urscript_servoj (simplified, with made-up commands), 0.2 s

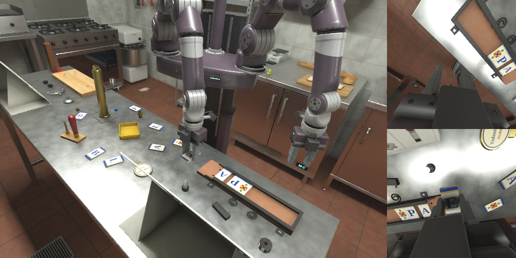R joints -40 46 34 80 0 21 59, 375 68 97, -1 0 -100, -34 -94 0, 36. L joints 46 23 52 88 0 18 -31, 304 431 144, -1 0 -100, 25 -97 0, 43. Torso joints 915. Base. Camera 986 285 639, -79 -27 -55, -37 93 6
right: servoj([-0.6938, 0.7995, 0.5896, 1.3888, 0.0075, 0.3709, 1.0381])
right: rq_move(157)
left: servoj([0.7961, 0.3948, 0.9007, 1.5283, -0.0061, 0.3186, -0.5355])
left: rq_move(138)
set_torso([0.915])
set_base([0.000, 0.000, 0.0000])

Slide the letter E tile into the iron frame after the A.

right: servoj([-0.6826, 0.8118, 0.5835, 1.3761, 0.0149, 0.3804, 1.0196])
right: rq_move(173)
left: servoj([0.7813, 0.4038, 0.8964, 1.5185, -0.0160, 0.3261, -0.5108])
set_base([-0.034, 0.028, 0.0001])
